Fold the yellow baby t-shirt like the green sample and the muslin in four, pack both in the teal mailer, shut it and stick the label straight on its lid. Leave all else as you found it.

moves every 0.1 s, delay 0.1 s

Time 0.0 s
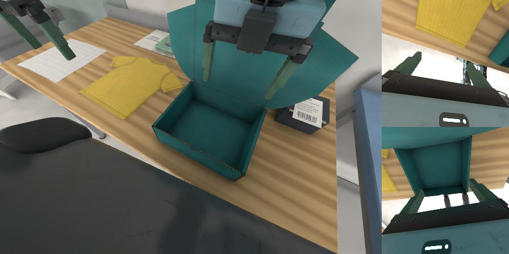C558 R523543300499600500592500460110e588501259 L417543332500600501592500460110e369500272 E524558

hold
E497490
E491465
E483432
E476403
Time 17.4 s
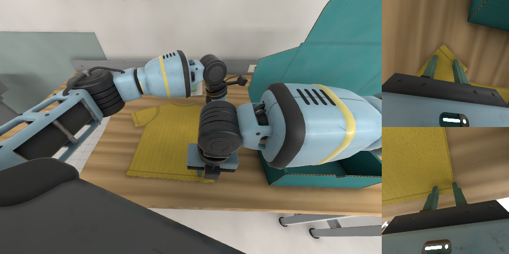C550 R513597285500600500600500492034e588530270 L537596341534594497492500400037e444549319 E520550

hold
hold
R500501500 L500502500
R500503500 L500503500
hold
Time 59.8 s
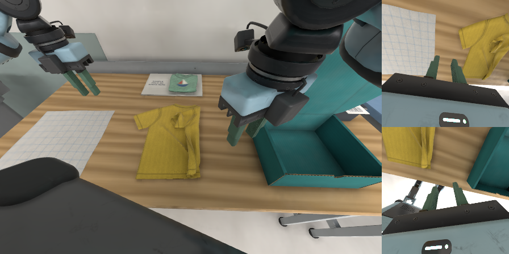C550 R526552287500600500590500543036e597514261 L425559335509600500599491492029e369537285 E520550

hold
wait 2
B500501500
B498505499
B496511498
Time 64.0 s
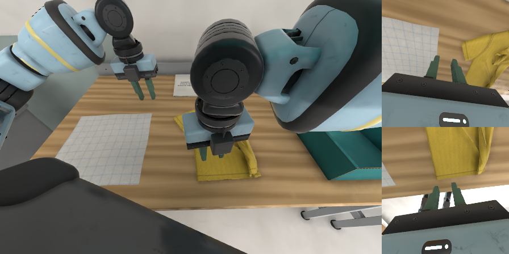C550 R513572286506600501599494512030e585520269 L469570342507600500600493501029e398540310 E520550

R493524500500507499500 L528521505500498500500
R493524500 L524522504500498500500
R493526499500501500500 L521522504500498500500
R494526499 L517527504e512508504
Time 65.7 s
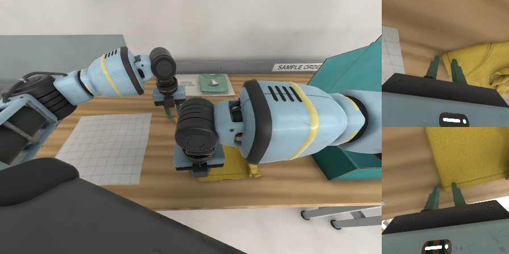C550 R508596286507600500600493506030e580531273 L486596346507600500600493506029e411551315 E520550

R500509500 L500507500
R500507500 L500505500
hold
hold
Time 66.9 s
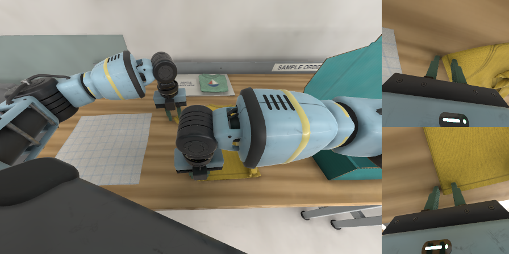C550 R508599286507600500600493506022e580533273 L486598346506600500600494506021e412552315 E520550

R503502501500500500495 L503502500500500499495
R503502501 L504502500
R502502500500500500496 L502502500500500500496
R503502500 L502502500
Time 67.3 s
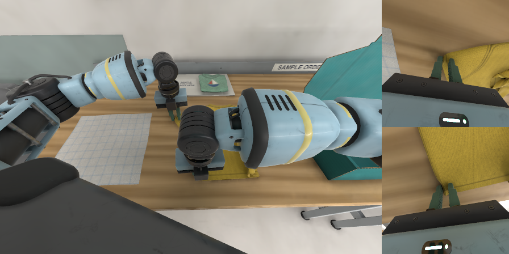C550 R509599286507600501600493506012e580533273 L487598346507600500600493506012e412552315 E520550

R503502501500500500496 L502503500500500500496
R503502501 L502503501
R503503500500501500495 L502503501500501500495
R503503500 L503503500
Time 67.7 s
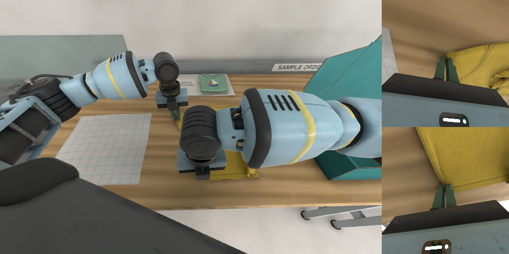C550 R510599286507600501600493506003e581533273 L488598346507600501600493506003e413552315 E520550

R503503501499500500500 L503503500
R503503501
hold
hold
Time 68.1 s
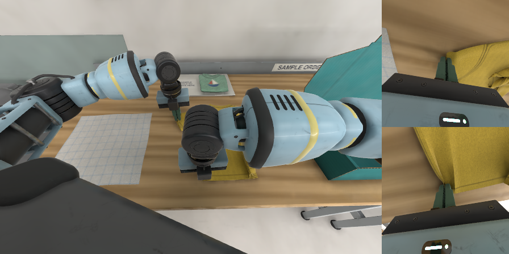C550 R510599286507600500600493505003e582533273 L489598346507600501600493505002e413552315 E520550

hold
R500501500 L500502500
R499500499 L499500500
R497498499 L496498499
R494495498e495493501 L493495498
R489494497 L490494497
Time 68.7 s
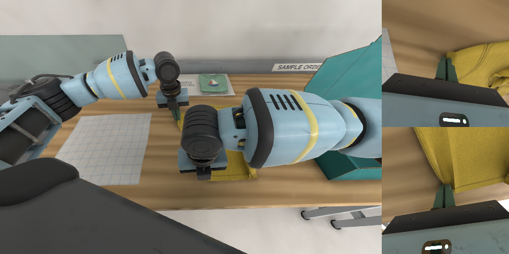C550 R509599286507600500600493505003e581532273 L488598345507600501600493505002e411552315 E520550

R486495497 L486494496
R482497496 L482497495
R480498495 L480498495
R479499495 L479499495499500500500
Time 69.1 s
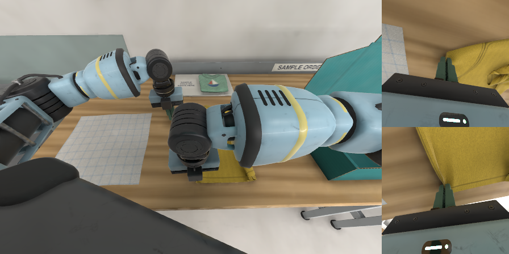C550 R503597284507600500600493505003e574531275 L481596344507600501600493505002e405551312 E520550

R480500496 L480500495
R482500496 L482500495e484495493
R484500496 L484500496
R485500496 L485500497
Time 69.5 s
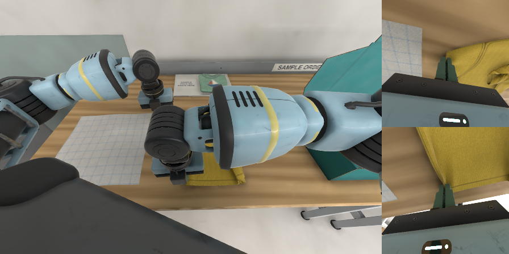C550 R495597282507600500600493505003e566532276 L473596342507600500600493505002e397550309 E520550

R485500496 L485500496
R486500497 L486500496
R488500497 L488500496
R492500498 L492500497
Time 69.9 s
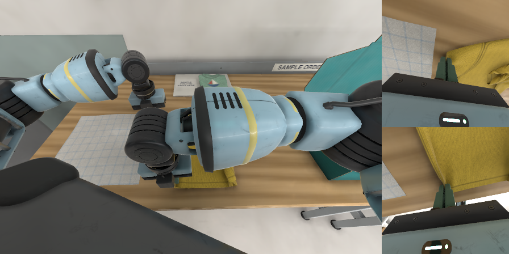C550 R488597280507600500600493505003e561532277 L467596340507600500600493505002e392549306 E520550

R495500498 L495500499
hold
R499500500
hold
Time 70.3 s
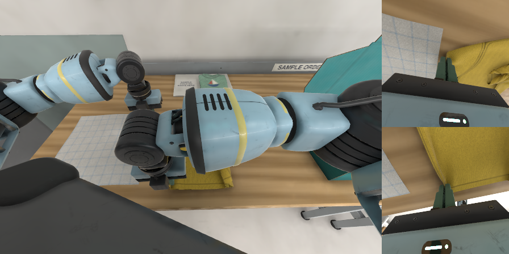C550 R486597280507600500600493505003e559532277 L465596340507600500600493505002e391549305 E520550

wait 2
R501500500 L501499500
R501499500500500501500 L502498500500500501500
R502499500500500503500 L505496500500500502500
R502499500500500504500 L507494500500500503500
R503498500500500504500 L510492501500500504500
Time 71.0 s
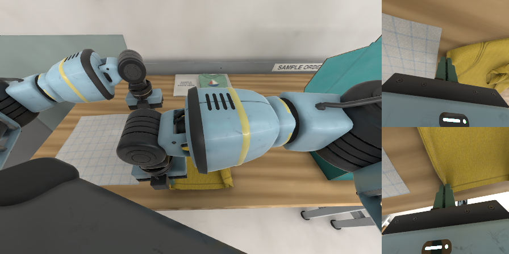C550 R487596280504600500600496505003e562533277 L466594340505600500600495505002e394549307 E520550

R504497500500500505500 L513490501500500504500
R505496501500500506500e517499498 L515487501500500505500
R505496500500500507500 L517485501500500506500
R505495500499500507500 L518483502500500506500
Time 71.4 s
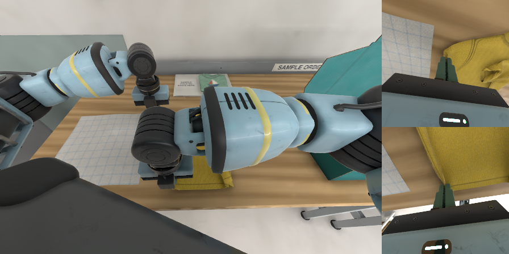C550 R489595280496600500600504505003e569533276 L472589340498600500600502505002e403547312 E520550

R506495500499500508500 L519482501499500506500e527482512
R506495500499500508500 L519481501499500507500e528473511
R506495500500500509500 L520479502500500507500e529468509
R506495500500500509500 L521480502500500507500e531469507
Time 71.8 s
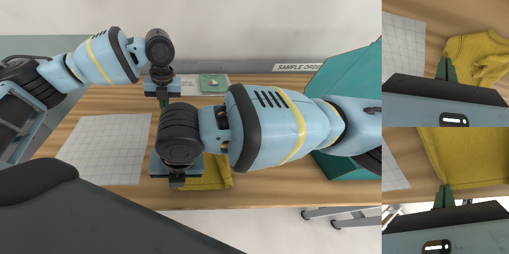C550 R491592280485599499599515505003e578535274 L480581340489599499599511505002e415536316 E520550

R507495500499500509500 L521482502499500507500e533468505
R507496500499500508500 L521486501499500507500
R506498500500500508500e511505495 L521490501500500507500e533477501
R505500500500500509500e520512492 L520497501500500508500e534478500
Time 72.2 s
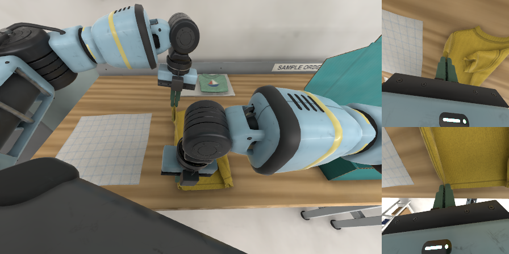C550 R494591280472596499596528505003e587538271 L490574341478598498597522505002e429525318 E520550

R506500500499500509500 L519501502500500508500e535483498
R506501501499500509500 L519507502500500508500e536490498
R505504500499500509500 L517512502500500509500e536499498
R505504500500500509500 L517514501500500509500e536500496
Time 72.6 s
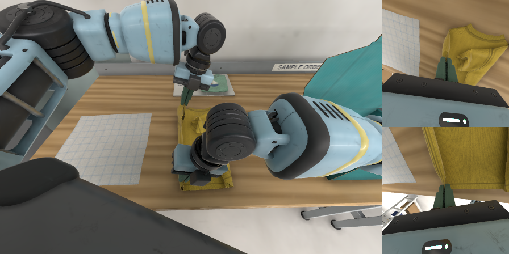C550 R496591280460592498591540505003e595545267 L498576341466594498594534505002e445521317 E520550

R505505500500500509500 L517517501500501508500e537501495
R504504500500500508500 L516516502500501508500e535505494
R504504500499500508500 L515516501500500508500
R504504500499500507500 L515517501500500508500
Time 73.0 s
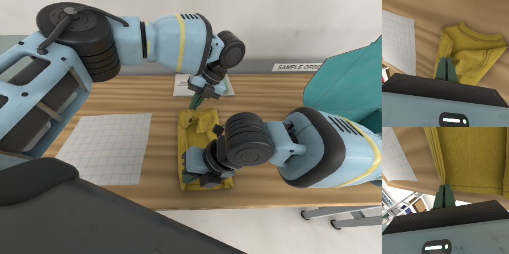C550 R498593281449586498586552505003e602551262 L505582342454589498589546505002e460523315 E520550

R504504500500500507500 L515516502500500508500
R504503500500500507500 L514513501500500507500
R504503500499500506500 L512511500500501506500
R502502500499500505500 L509509501500501505500
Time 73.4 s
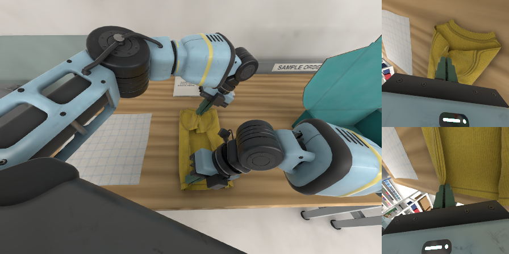C550 R500594281440580497580560504003e607556257 L511589342445583497583555505002e473531311 E520550

R501502500500500504500 L507507501500500505500
R501501500 L505505501
R501501500500500501500 L503503500500500502500
hold
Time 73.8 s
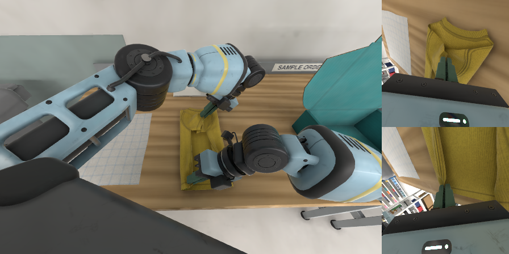C550 R501595281436577497577564504003e608558256 L514591342440580497580560504002e480535308 E520550

hold
hold
hold
R501500500 L501500500
R502500500 L503501500500500499500
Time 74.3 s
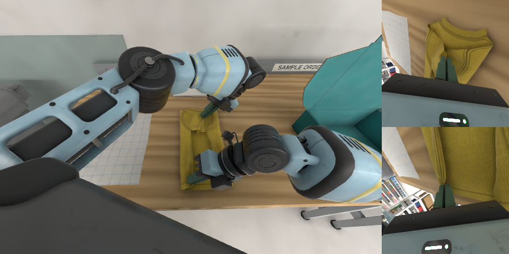C550 R501595281436577497577564504003e609558256 L514591342440580497580560504002e480535308 E520550

R504500500500500501500 L505501500500500498500
R504500500 L507500501500500497500
R505500500 L508500501500500497500
R505500500500500501500 L507501500500500497500
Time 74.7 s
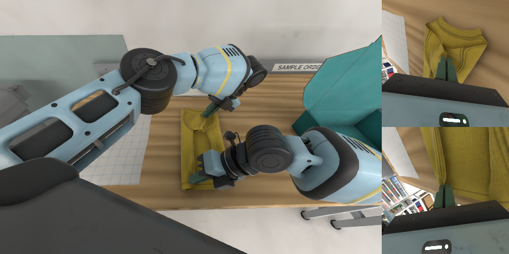C550 R503595281435576497576565504003e610558254 L517592343443582496582557504002e482535307 E520550

R505501500 L507501500501500497500
R504501500 L507501501501500497500
R503500500 L506500501500500498500
R503500500 L503500500
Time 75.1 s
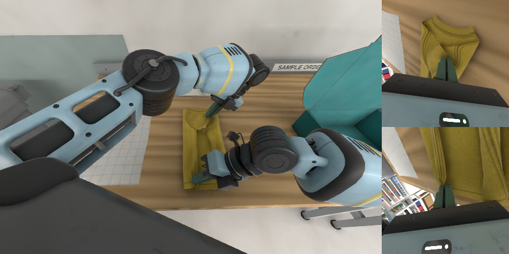C550 R504595281435576497576565504003e612559253 L520592343446584497584554505002e483535306 E520550

L502500500500500499500
hold
L500500500
hold
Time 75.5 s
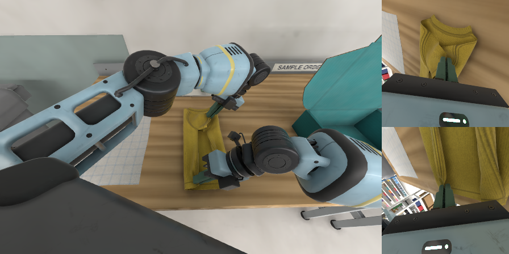C550 R505595281435576497576565504003e612559252 L520592343447585497585553505002e483535306 E520550

R500500500500500501510 L500500500500500500510
R501499500500500501508 L501499500500500499508
R502497500500500500510 L502498500500500498515
R503496501 L503497500500500498500
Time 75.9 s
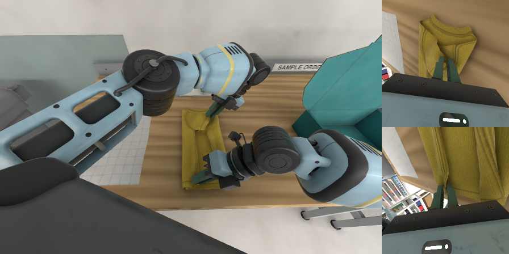C550 R505595281434575497575566504011e612559252 L521592343448586497585552505015e482535306 E520550

R505496501500500500511 L505497500500500497508
R508497500 L507496501500500496500
R510497500 L508495501501500494500
R512495501500500498500 L509493500501500493500
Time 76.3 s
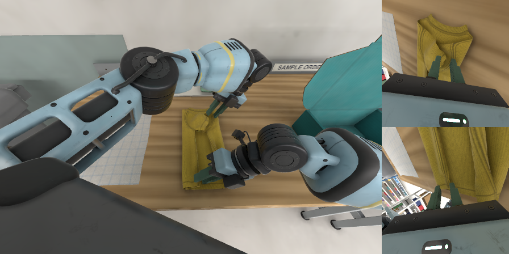C550 R509593281434575497575566504022e614558250 L524590343454589498588546505023e481533307 E520550

R514492501500500496504 L509490500500500493504
R517488501500500494500 L507487500500500491500
R517485502500500494500 L505485500500500490500e482483508
R511489502500500495500 L501488501500501493500
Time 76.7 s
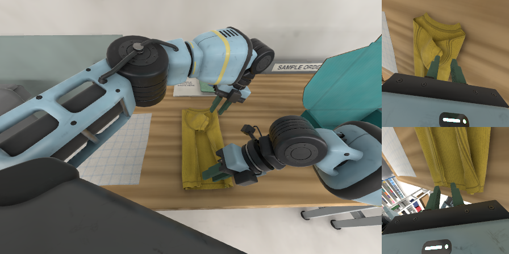C550 R515588282440580497580560504026e617553249 L527585343465594498594535505027e476528309 E520550

R506494501500499497500 L499494500500502497500
R505495501501499498500 L498496499499503498500
R507493502501499498500 L497494499499504497500
R509490503501498496500 L495491499499506496500
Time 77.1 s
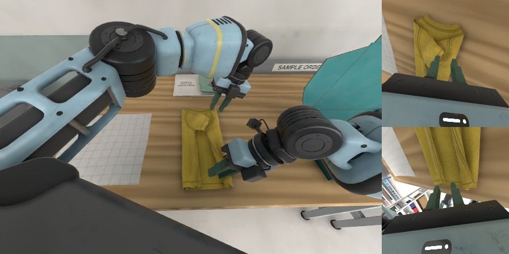C550 R518586282443582497582557505026e617550249 L526582343469595499595531501027e473526310 E520550

R512487504501497495503 L493488499498508495500
R514484504502497494500e501481501 L491486499498510495500
R517482505502497493500 L490485498498511494503
R519481505503496492500 L489483497497513493500
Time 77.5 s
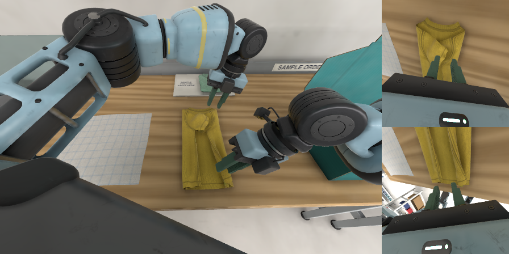C550 R524579284451587497586549511029e618542249 L522576342477597501596523486030e462521314 E520550

R520481504503495491500 L488483497496515492500
R521485504503494491500 L488486498497516492500
R520488504503493492500 L487489497497516493500e472492503
R519490503503491494500 L486491497497517495500
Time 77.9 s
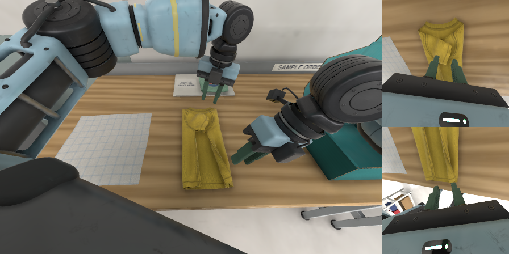C550 R533572286462593498590537521029e619536248 L517570341488599500592511462030e449518316 E520550

R518491501502489495500 L486492497498518497500
R518492501502488495500 L486493497499519499500
R518493502502487496503 L486494497499519499500
R518493501502488496500 L486494497499519499500
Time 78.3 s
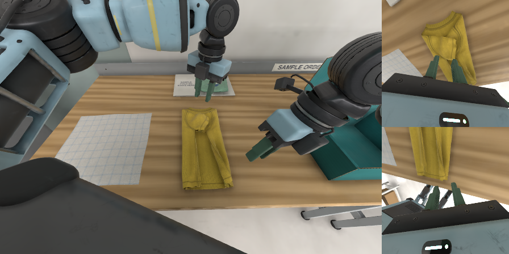C550 R540568286469595495588531536031e620534247 L511567340491600501580508441030e443517316 E520550

R517493501503488495500 L486494497499519499500
R517493501503488495500 L486494496499518499500
R517493501502488496500 L486495496499518499503e482499499
R517494501502488496500 L486495496499518499500e482497498
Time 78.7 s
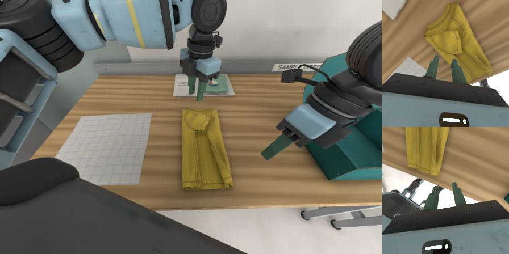C550 R548565287476597494580523555032e621532245 L505564338493600502558505419033e433517316 E520550

R516495501503488496500 L486496496499519499500
R515495500503488496500 L486496495499519499500
R515495500502488495503e502492496 L486496495499518498500
R515495500502488495500 L486496496499518498500
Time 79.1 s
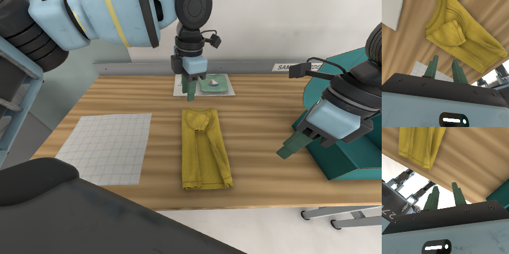C550 R554563287482598494572517568033e622531243 L499562337495600502536504407033e428517316 E520550

R515496499502488496500 L487497496499519499500
R514497499502488496500 L487498495499519499500
R514497499503488496500 L487498494499518499500
R513497498503488496500 L487498495499518499500
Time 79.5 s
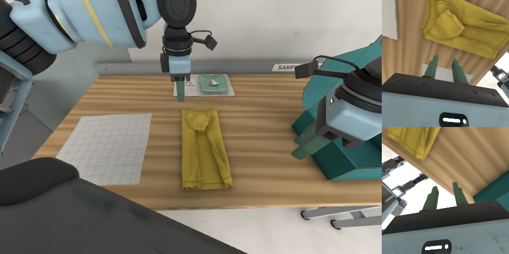C550 R562562287490599496557509582035e624529241 L492561335497600502505502400033e419519315 E520550

R512498497502488496500e503493493 L488498495499517499500
R511499498502489496500e503488492 L489498495499516499500e486500496
R509499498502491497500e503492493 L490499496499514499503
R507499498502492497500e502495495 L492499496499512499500
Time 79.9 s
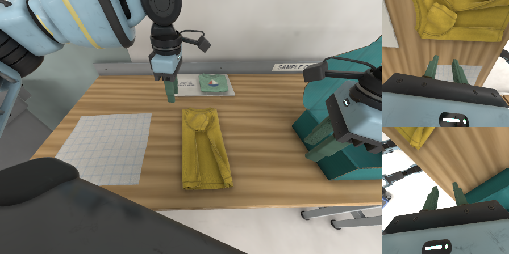C550 R566561286496600498543504590035e625526238 L488560333499600501481501402037e413519314 E520550

R506500498501493497500e501499498 L493500497499510499500
R505499499501495498500e502500497 L494500498500508500500
R504499499501496499500 L496499498500506500500
L497500498500504500500
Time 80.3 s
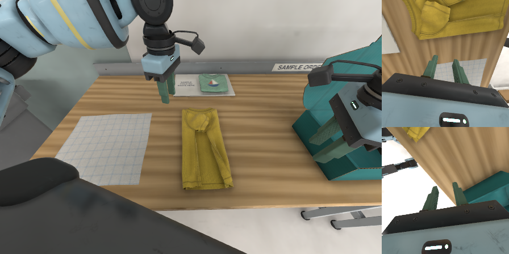C550 R568560285499600500536501593035e626525237 L485560332500600500469500405036e411519313 E520550

R501500499500498499500 L498500499500503500500
hold
R500501500500500500500
hold
R500500500
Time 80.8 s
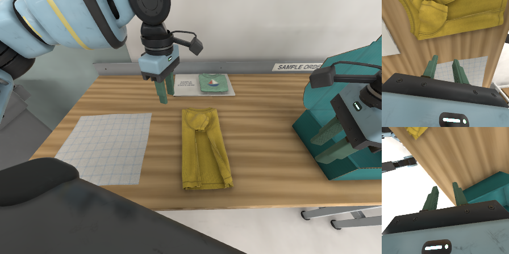C550 R569560285500600500534500594035e626525236 L484560331500600500466500406036e410520313 E520550

B500499501
B500496507
B500490518
B500483532
B500476544
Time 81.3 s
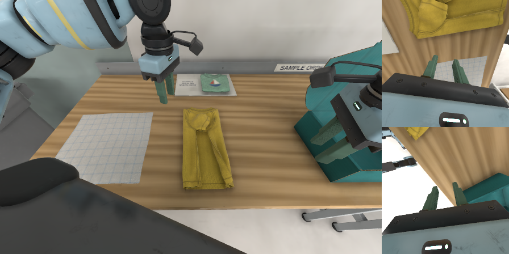C550 R569560285500600500534500594035e627525238 L485560331500600500466500406036e410520311 E520550

B500471552
B500468558
B500467560
B500467560
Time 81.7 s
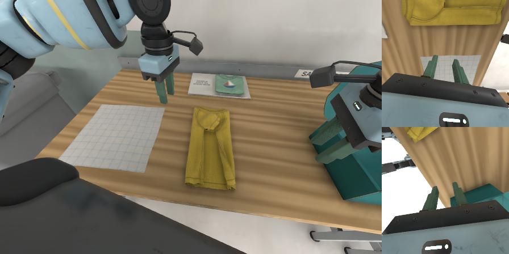C550 R569560285500600500534500594035e626525236 L484560331500600500466500406036e410520313 E520550

B500470556
B500474550
B500478540
L499500501 B500484529
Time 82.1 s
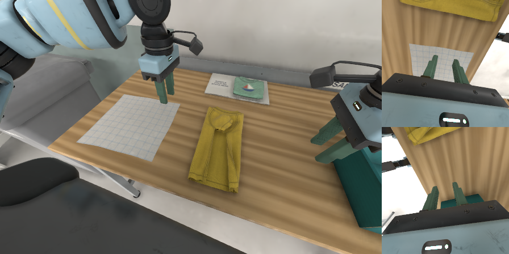C550 R569560285500600500534500594035e626525238 L484560331500600500466500406036e409520311 E520550

B500492515
hold
hold
hold
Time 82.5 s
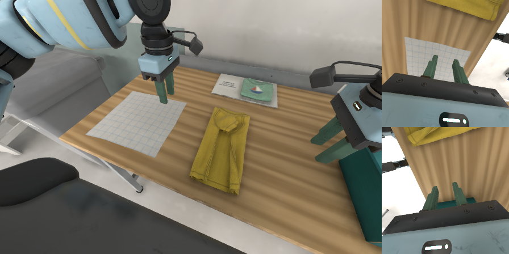C550 R569560285500600500534500594035e626525236 L484560331500600500466500406036e410520313 E520550

hold
hold
hold
hold
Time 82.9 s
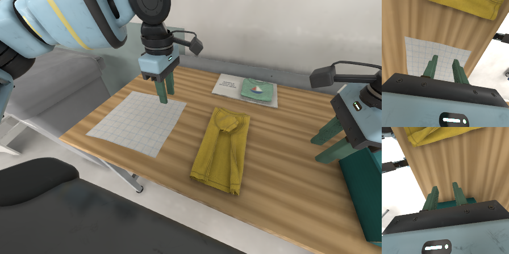C550 R569560285500600500534500594035e626525236 L484560331500600500466500406036e410520313 E520550

E492500
E469500
E442500
E425500
E431500
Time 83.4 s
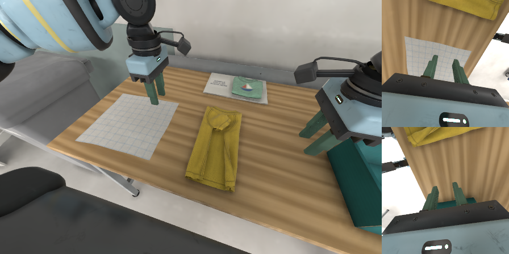C550 R560560294500600500520500598035e624525254 L470560328500600500480500402036e399520298 E512550

E455500
hold
hold
hold
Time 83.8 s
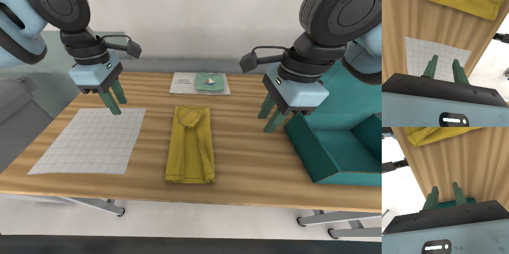C550 R546560304500600500501500600035e617525278 L451560319500600500500500400036e388520277 E500550

hold
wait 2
R497501503 L503500502
R494501507500500501500 L507501505500500499500
R489503514500500502500 L513503511500500498500
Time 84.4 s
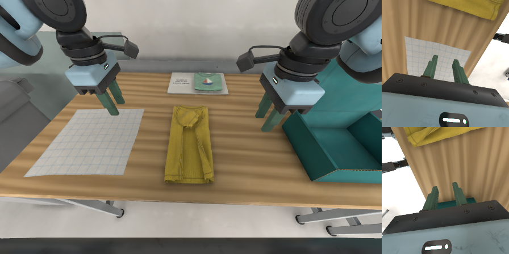C550 R545560305500600500500500600035e615525279 L452560320500600500500500400036e389520277 E500550

R484505521499500503500 L519505516499500497500
R478507528499500503500 L525507521499500497500
R475510532499500504503 L529510524500500496500
R474513535500500504500 L529512526500500496500
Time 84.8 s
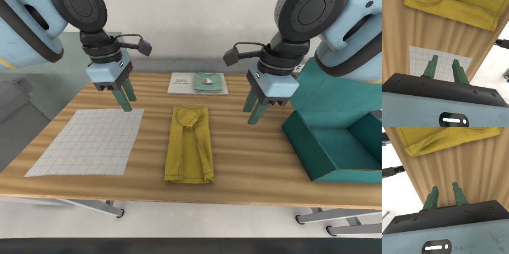C550 R537562315496600498500502600037e607527285 L461562327504600498500498400036e397522284 E500550

R475514536500500504500e474506515 L528514527500499495500e527506516
R478515536500500505500e475506513 L526516527500499495500
R480516536499500505500 L524517527500500495500
R483519535499500504500 L522518526499500496500
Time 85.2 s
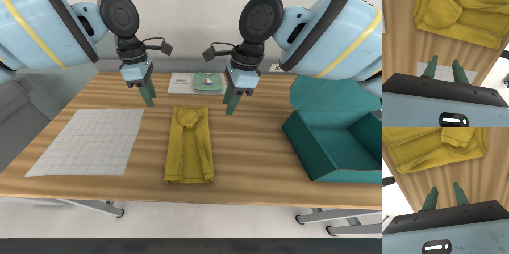C550 R527569330489599497500503600038e595531291 L473569339511599497500497400036e409526291 E500550

R485520535499500503500 L520519526499500496500
R487522535499500503500 L517522526499500497500
R488524534498500503500 L514524526499500498500
R489527533498500502500 L512526525498499498500
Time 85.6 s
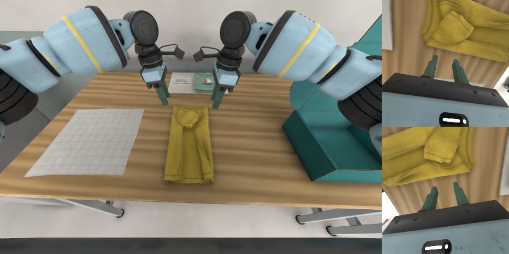C550 R521578345484599494500506600038e582536296 L481578350516599494500494400036e423532295 E500550

R490527532498501502500 L511527524498499498500
R493525528 L508525520498500499500
R496521522499500501500 L506521516499500499500
R498515514 L503515511
